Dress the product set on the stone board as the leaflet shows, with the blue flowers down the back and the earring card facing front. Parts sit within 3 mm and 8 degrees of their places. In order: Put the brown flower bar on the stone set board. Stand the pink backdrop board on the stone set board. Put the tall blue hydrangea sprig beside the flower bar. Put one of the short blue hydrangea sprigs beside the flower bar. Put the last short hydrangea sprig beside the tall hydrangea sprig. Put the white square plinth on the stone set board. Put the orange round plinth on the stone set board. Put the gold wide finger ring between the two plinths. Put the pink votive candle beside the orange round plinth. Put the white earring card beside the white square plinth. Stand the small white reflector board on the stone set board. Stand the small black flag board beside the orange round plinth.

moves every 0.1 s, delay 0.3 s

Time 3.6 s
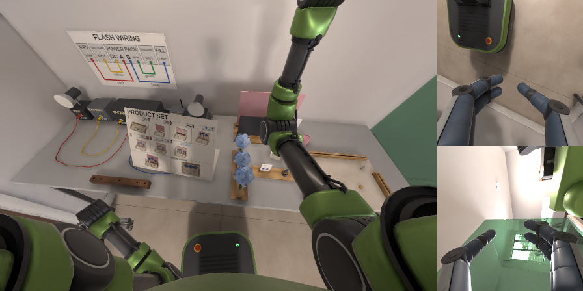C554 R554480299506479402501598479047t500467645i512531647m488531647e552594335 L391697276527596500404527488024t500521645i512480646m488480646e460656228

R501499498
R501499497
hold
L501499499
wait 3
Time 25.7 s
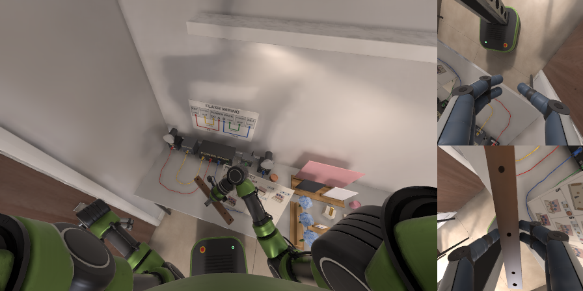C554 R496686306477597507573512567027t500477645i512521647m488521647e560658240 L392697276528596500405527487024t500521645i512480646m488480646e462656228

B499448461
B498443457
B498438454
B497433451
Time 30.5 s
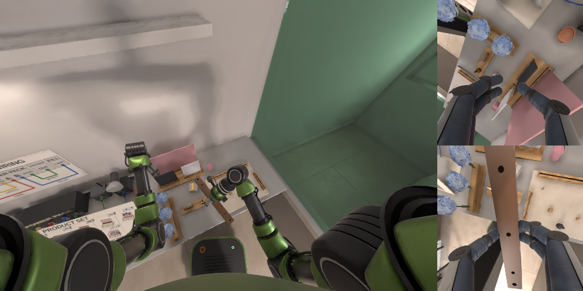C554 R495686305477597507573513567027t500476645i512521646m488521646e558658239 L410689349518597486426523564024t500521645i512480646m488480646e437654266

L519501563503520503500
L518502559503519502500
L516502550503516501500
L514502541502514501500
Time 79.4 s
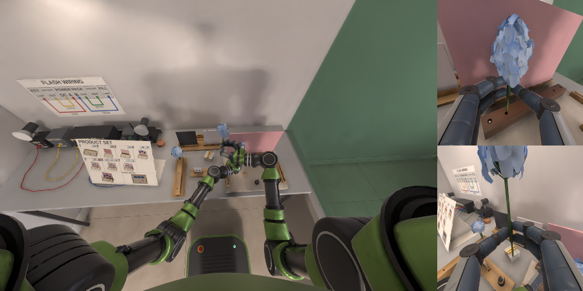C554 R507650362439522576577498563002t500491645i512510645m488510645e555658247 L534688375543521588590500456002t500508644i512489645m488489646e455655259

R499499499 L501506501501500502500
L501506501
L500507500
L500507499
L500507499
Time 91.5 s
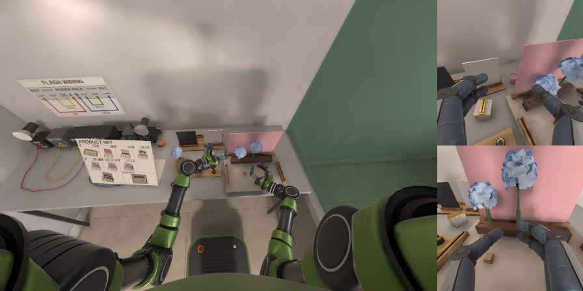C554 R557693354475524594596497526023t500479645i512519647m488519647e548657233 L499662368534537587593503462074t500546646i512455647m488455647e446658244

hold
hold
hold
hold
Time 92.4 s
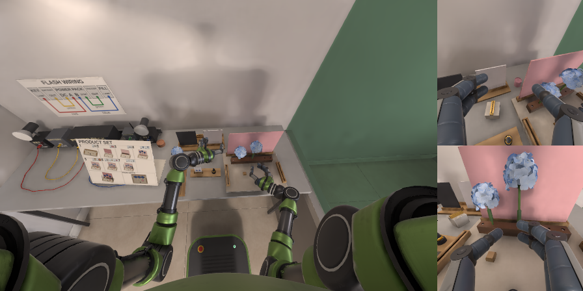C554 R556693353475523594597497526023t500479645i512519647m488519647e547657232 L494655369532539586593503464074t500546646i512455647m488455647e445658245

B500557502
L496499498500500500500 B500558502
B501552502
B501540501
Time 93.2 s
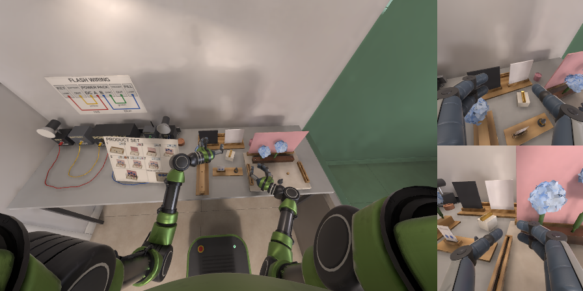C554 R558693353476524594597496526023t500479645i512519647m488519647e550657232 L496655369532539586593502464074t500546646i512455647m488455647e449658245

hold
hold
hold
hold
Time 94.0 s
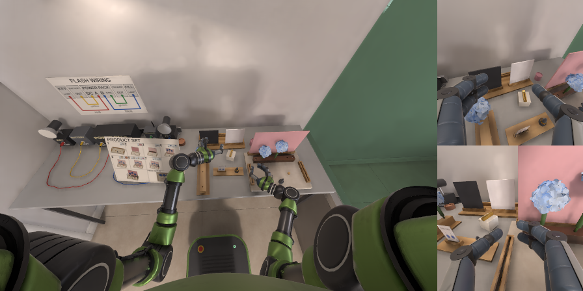C554 R557693353475523594597497526023t500479645i512519647m488519647e548657232 L494655369532539586593503464074t500546646i512455647m488455647e446658245

hold
R493499500t500498500i500503500m500503500
R486499501501500501500t500497500
R472500503502499501500
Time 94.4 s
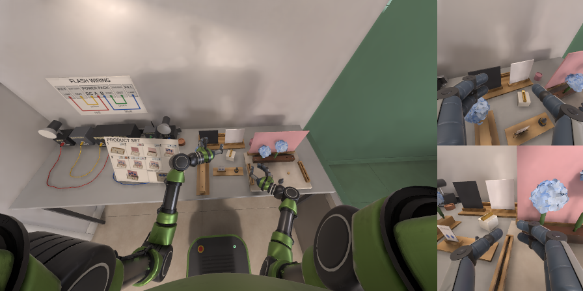C554 R557693353475523594597497526023t500479645i512519647m488519647e547657232 L494655369532539586593503464074t500546646i512455647m488455647e446658245

R460500505
R446500507502498502500
R436499508502498502500
R430498507502498502500
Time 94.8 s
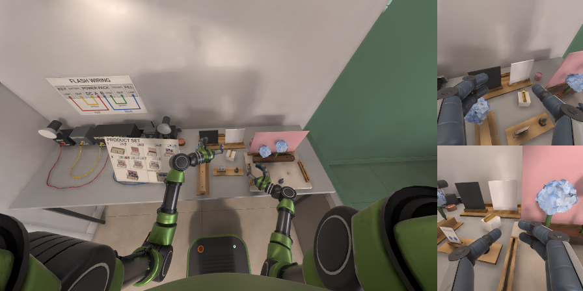C554 R550693354475522594596497526029t500476645i512522647m488522647e548657230 L494655369532539586593503464074t500546646i512455647m488455647e446658245

R427497507502499502500
R426496505502499501500
R426495504502498501500
R425495502502498501500
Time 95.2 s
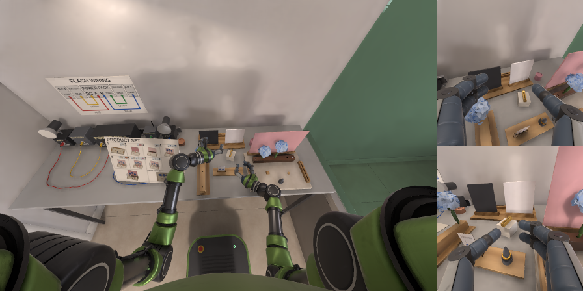C554 R530693357473520594596498528029t500476645i512522647m488522647e553656227 L494655369532539586593503464074t500546646i512455647m488455647e446658245

R425496501502498502500
R426500502501498502500
R428504504
R435511509499498501500
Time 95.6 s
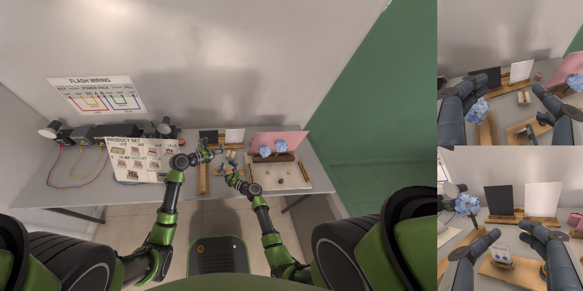C554 R507692359472518594596499528029t500476645i512522647m488522647e558657230 L494655369532539586593503464074t500546646i512455647m488455647e446658245

R443516514498498500500
R456519518497498499500
R468519520497499499500
R481516517
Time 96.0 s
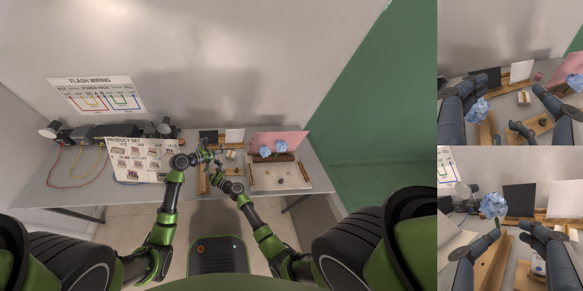C554 R487694361471517594596500530029t500476645i512522647m488522647e557658241 L494655369532539586593503464074t500546646i512455647m488455647e446658245

R490512513498500499500
R496508508
R498503504
hold
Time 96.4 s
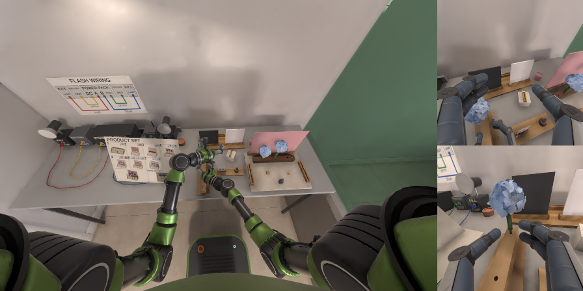C554 R479700367470520593595500530029t500476645i512522647m488522647e552658250 L494655368532539586593503464074t500546646i512455647m488455647e446658245

hold
hold
R499500502
R498501506499500500500
R496503513
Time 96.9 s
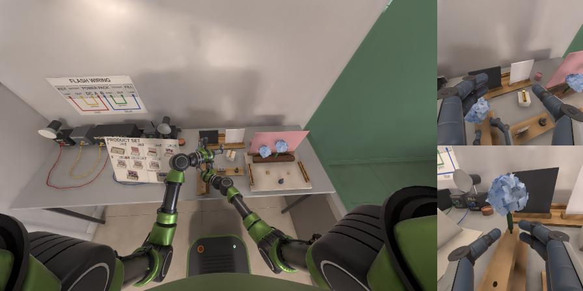C554 R478701368470521593595500530029t500476645i512522647m488522647e551658252 L494655368532539586593503464074t500546646i512455647m488455647e446658245

R493504519499499499500
R492506523499499499500
R492505523
R494505519
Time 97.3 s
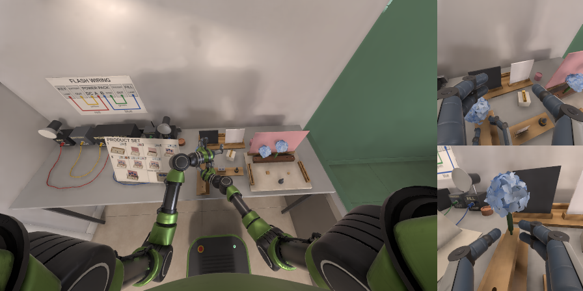C554 R477702372470522593595500530029t500476645i512522647m488522647e550658255 L494655369532539586593503464074t500546646i512455647m488455647e446658245

R496503513
R498501507
hold
hold
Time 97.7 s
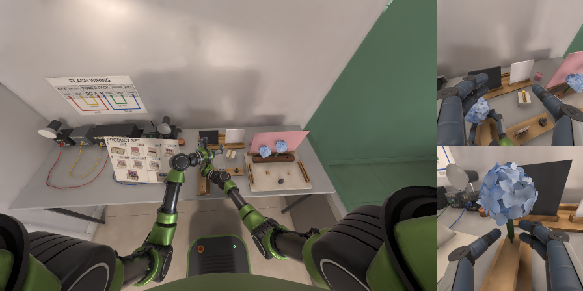C554 R475704378470522593595500531029t500476645i512522647m488522647e546656262 L494655368532539586593503464074t500546646i512455647m488455647e446658245

hold
hold
hold
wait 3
Rt500504501i500494500m500495500
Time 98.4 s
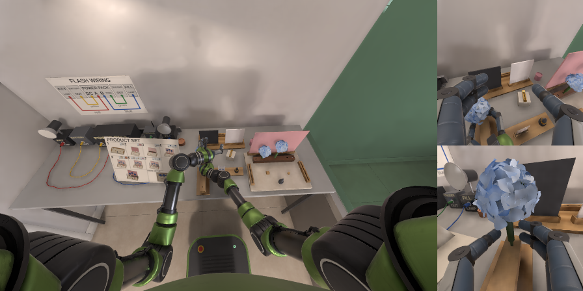C554 R475704379470523593595499531029t500476645i512522647m488522647e546656263 L494655368532539586593503464074t500546646i512455647m488455647e446658245

hold
Rt500505500i500494500m500495500
Rt500506500i500494500m500494500
Rt500506500i500494500m500495500
Rt500506500i500494500m500494500
Rt500506500i500494500m500494500
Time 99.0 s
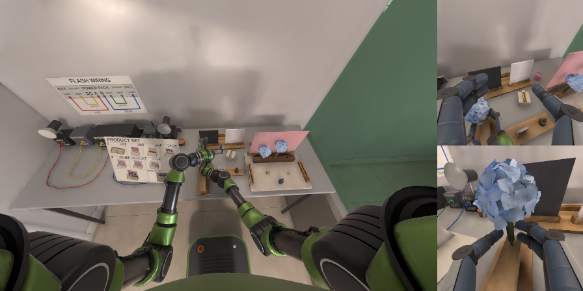C554 R475704379470523593595499531018t500482646i512516647m488517647e546656263 L494655368532539586593503464074t500546646i512455647m488455647e446658245

Rt500506500i500494500m500497500
Rt500504498i500497498m500497498
Rt500508496i500493497m500493497
Rt500512493i500490494m500490495
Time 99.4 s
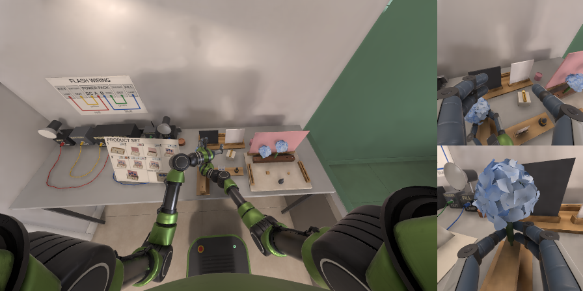C554 R475704379470523593595499531008t500487647i512511648m488513648e546656263 L494655368532539586593503464074t500546646i512455647m488455647e446658245

Rt500513494m500489496
R501498499i500489496
R501495499m500489496
R501490499
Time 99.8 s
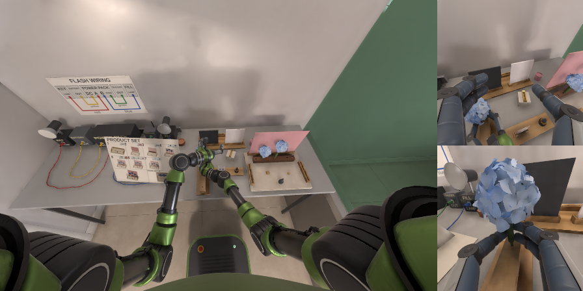C554 R475704379470523593595499531005t500489645i512510646m488512646e546656263 L494655368532539586593503464074t500546646i512455647m488455647e446658245

R500484499i500490496
R501479499
R502474498
R506472492
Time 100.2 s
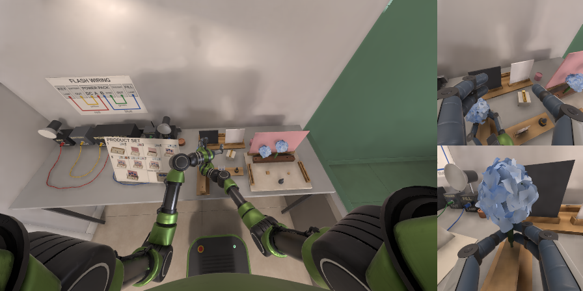C554 R475702379470523593595499531004t500489645i512509647m488511646e546656262 L494655368532539586593503464074t500546646i512455647m488455647e446658245

R512473485500499500500
R521478473499498501500
R530486461499497501500
R534491450499496501500
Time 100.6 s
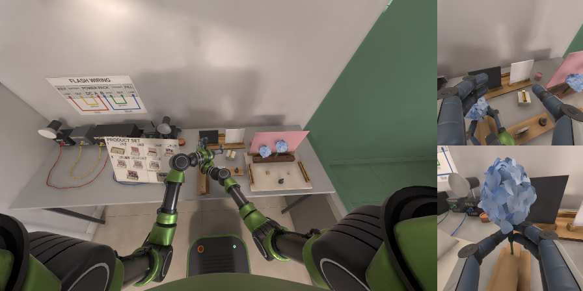C554 R477693376469523592595499532003t500489644i512509647m488511646e549657258 L494655368532539586593503464074t500546646i512455647m488455647e446658245

R535493443499495500500
R531491442499494500500
R524489446499493501500
R516488455500493501500
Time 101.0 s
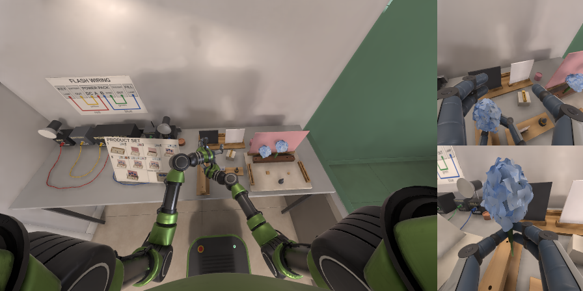C554 R485690364466524591594501535003t500490644i512509647m488510646e556658243 L494655368532539586593503464074t500546646i512455647m488455647e446658245

R509489467
R504491479501496501500
hold
R501497495
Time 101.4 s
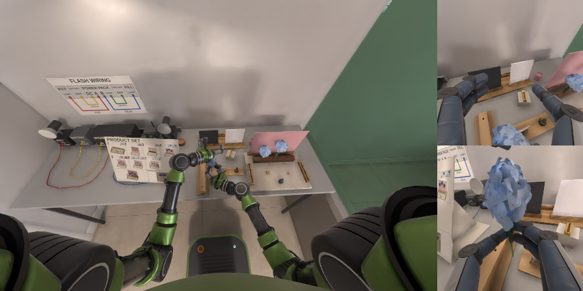C554 R491687349459525588591502542002t500490644i512509647m488510646e562657229 L494655369532539586593503464074t500546646i512455647m488455647e446658246

hold
hold
Rt500509497i500490496
hold
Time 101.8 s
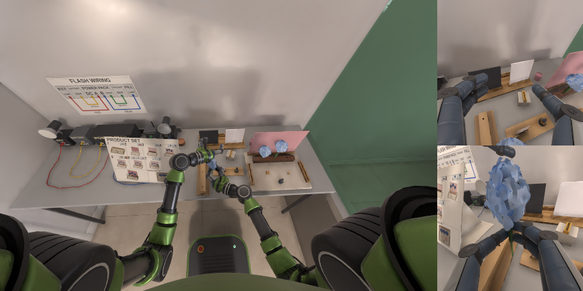C554 R492686347457524587590502543002t500490644i512509646m488510646e562656227 L494655369532539586593503464074t500546646i512455647m488455647e446658245

B500498500
B500491500
B500480500
R502499499500500500500 B500468500
B500458500
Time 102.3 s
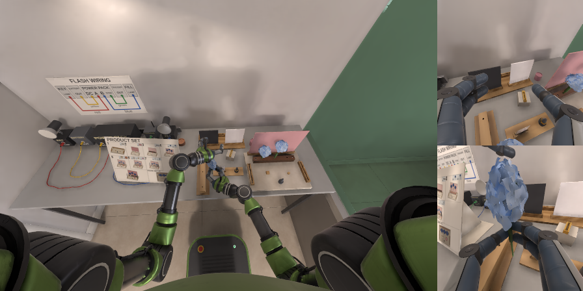C554 R492686347457524587590502543002t500490645i512508646m488510646e564656227 L494655369532539586593503464074t500546646i512455647m488455647e447658246

B500449500
B500442500
B500437501
B500433501
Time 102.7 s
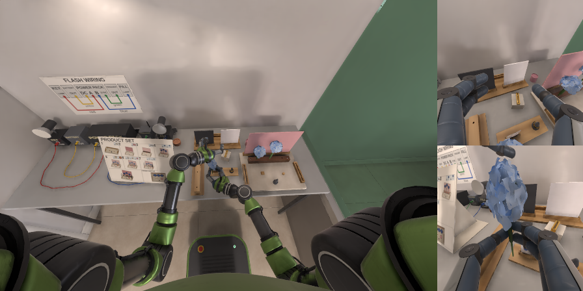C554 R493686347458524587590502543002t500490645i512508646m488510646e563656227 L495655369532539586593503464074t500546646i512455647m488455647e447658246

B500431500
B499430500
B499432500
B500435500
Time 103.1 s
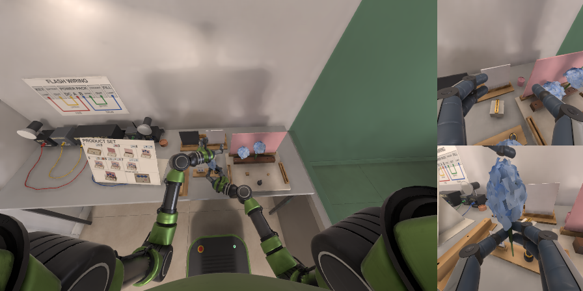C554 R492686347458524587590502543002t500490645i512508646m488510646e566656227 L494655369532539586593503464074t500546646i512455647m488455647e450658246

B500440500
B500446501
B500455501
B500464500
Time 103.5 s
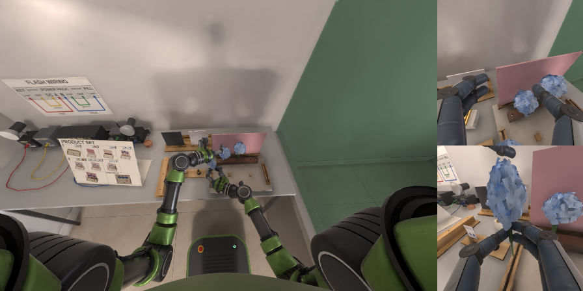C554 R491686347457524587590502543002t500491645i512508646m488510646e564656227 L494654369532539587593503464074t500546646i512455647m488455647e448658246

B500475500
B500486500
hold
hold
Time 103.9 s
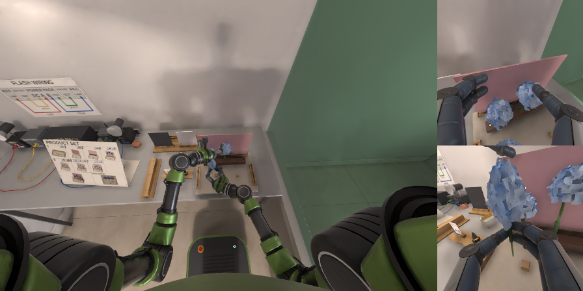C554 R491686347457524587590502543002t500491645i512508646m488510646e562656227 L493655369532539586593503464074t500546646i512455647m488455647e445658245

hold
hold
hold
L499499500499498499500
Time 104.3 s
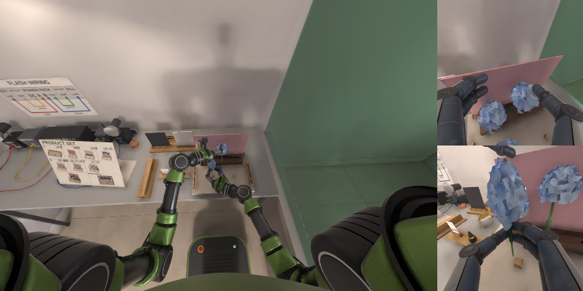C554 R492686347457524587590502543002t500491645i512508646m488510646e563656227 L494655369532539586593503464074t500546646i512455647m488455647e446658245

L495500500498496498500
L488500501495492497500
L482502502492489496500
L476504503490485495500
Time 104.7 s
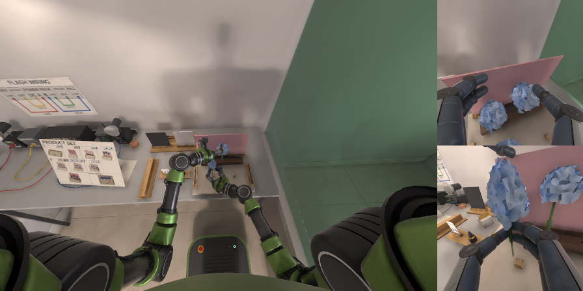C554 R492686347457524587590502543002t500491645i512508646m488510646e562656227 L494655369531539587594502465074t500546646i512455647m488455647e445658245

L472506503488483494500
L469509503487481494500
L467512502486480494500
Rt500508496i500490495m500490495 L465515501485479494500
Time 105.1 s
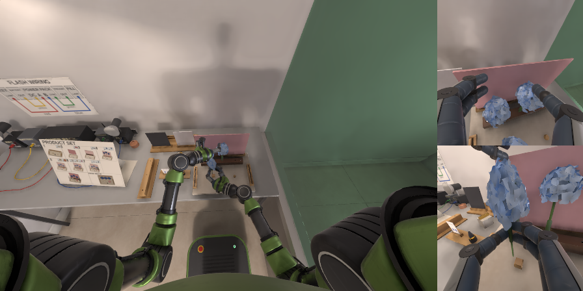C554 R492686347458524587590502543002t500491645i512508646m488510646e563656227 L488656370523545586597496476074t500546646i512455647m488455647e446658245

L464518500485479494500
L464521499485479495500
L464523499486479496500
L465524499486478496500
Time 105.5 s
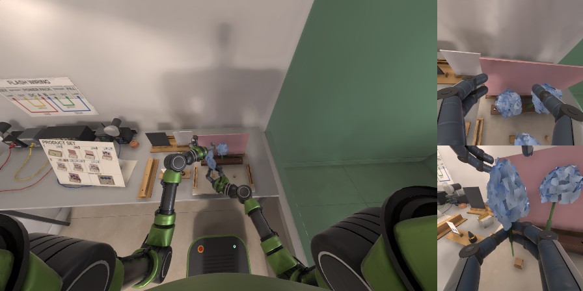C554 R492686347457524587590502543001t500490644i512508646m488509646e562656227 L478660371509557582599487498074t500546646i512455647m488455647e445658244

L465525499486478496500
L466526500487478496500
L467527500487478496500
L468528502487477497500
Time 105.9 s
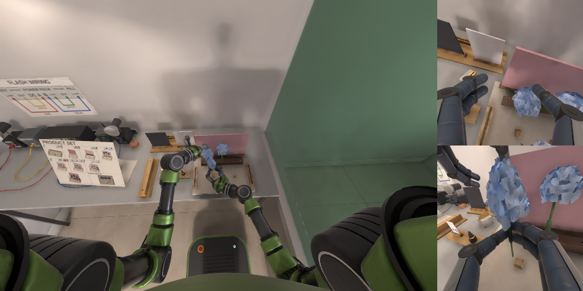C554 R492686347457524587590502543001t500490644i512508646m488509646e562656227 L466667371494569572596484523074t500546646i512455647m488455647e445658244

L469529503488477497500
L471529505488477497500
L473529507489477496500
L476528509489476496500
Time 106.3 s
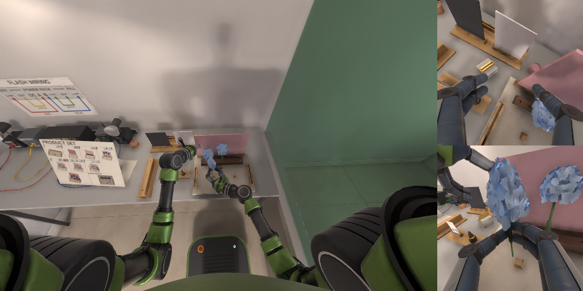C554 R492686347458524587590502543001t500490644i512508646m488509646e562656227 L456676371482579559587485547074t500546646i512455647m488455647e445658247

L478529511490476496500
L480528514490476496500
L482527516491477495500
L485526517491477495500
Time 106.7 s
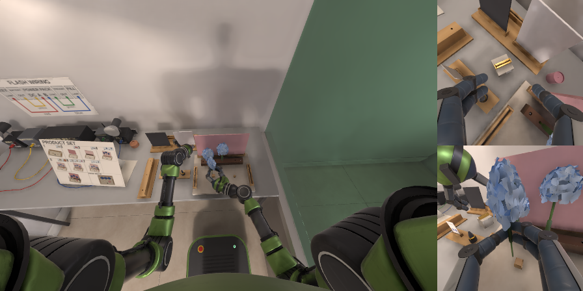C554 R492686347458524587590502543001t500490644i512508646m488509646e562656227 L446687373472587540569489571074t500546646i512455647m488455647e446657254

L488524517491477495500
L491521517492478495500
L493517515493481495500
L495512511494485496500
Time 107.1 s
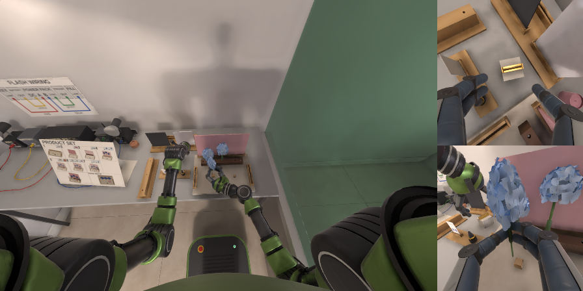C554 R492686347458524587590502543001t500490644i512508646m488509646e562656227 L441695378469592526552494585074t500546646i512455647m488455647e446655264

L497508508496489497500
L498504504
hold
hold
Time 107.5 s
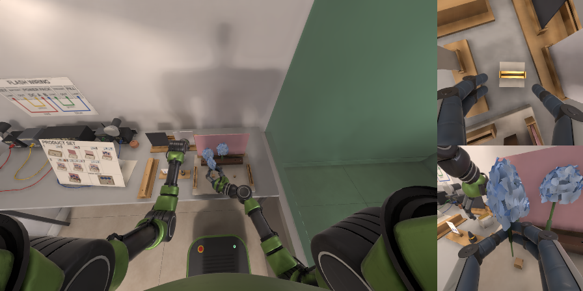C554 R492686346458524587590502543001t500490644i512508646m488509646e563656226 L439701382470595512534499594074t500546646i512455647m488455647e446652273

hold
hold
L500502500
L499505501
L497510502499500500500
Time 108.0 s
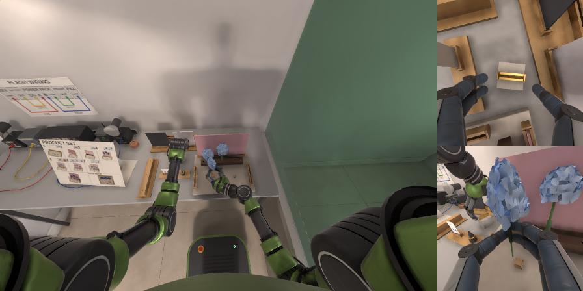C554 R492686346458524587590502543001t500490644i512508646m488509646e563656226 L439701383470595510530500595074t500546646i512455647m488455647e446651274

L495515503
L494520503
L493522502
L494522502
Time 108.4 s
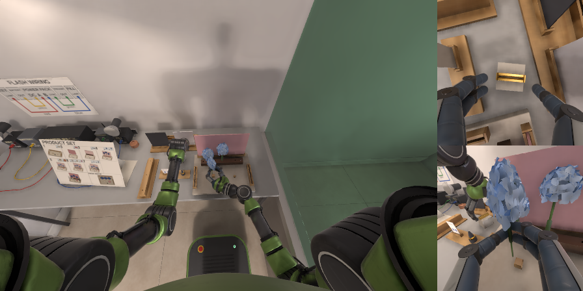C554 R492686346458524587590502543001t500490644i512508646m488509646e562656226 L438704384470595509530500595074t500546646i512455647m488455647e446651275

L494519501
L496515501
L497510500
hold
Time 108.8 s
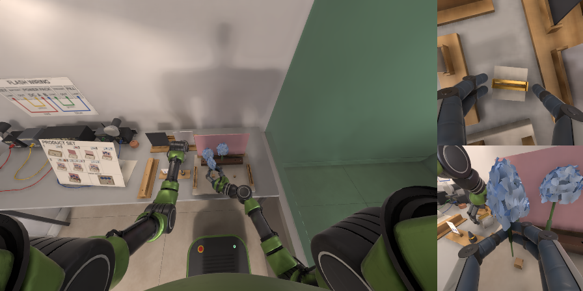C554 R492686346458524587590502543001t500490644i512508646m488509646e563656226 L436711384470595508530501596074t500546646i512455647m488455647e446650277

L499502499
hold
hold
hold
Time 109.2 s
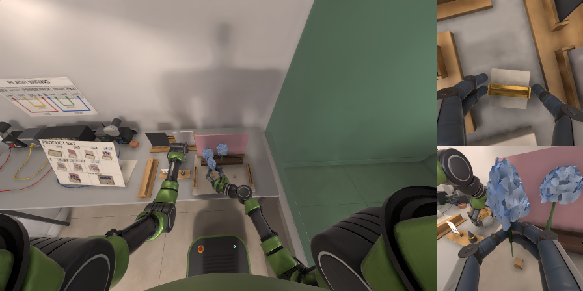C554 R492686346458524587590502543001t500490644i512508646m488509646e563656226 L435714385470595509530501595074t500546646i512455647m488455647e445650277

Lt500496500i500504500m500504500
Lt500495500i500505500m500505500
Li500505500
Lt500495500i500505500m500505500
Lt500495500i500505500m500505500
Lt500495500i500505500m500505500
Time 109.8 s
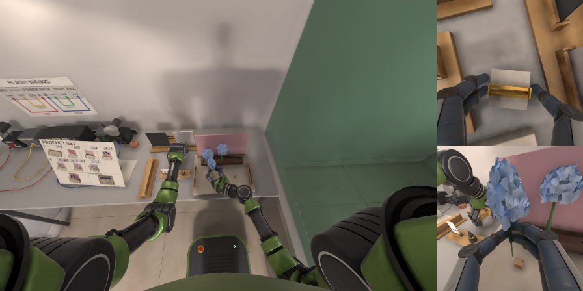C554 R492686346458524587590502543001t500490644i512508646m488509646e563656226 L435714385470595509530501595066t500542646i512459647m488459647e445650277

Lt500495500i500505500m500505500
Lt500495500i500505500m500505500
Lt500495500i500499500m500505500
Lt500496499i500503499m500503499
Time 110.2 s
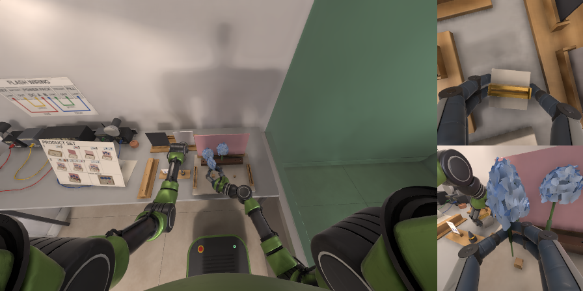C554 R492686346458524587590502543001t500490644i512508646m488509646e563656226 L435714385470595509530501595055t500536646i512464647m488464647e445650277

Lt500489497i500509498m500509498
Lt500481495i500516497m500515497
R501499499 Lt500480494i500516497m500516496
R504495502501501500500 L500497499t500480495i500517497m500517497
R510490505502502501500 L500494499
R519482511504504501500 L500490499t500481495
R529476516505507502500 L500487499
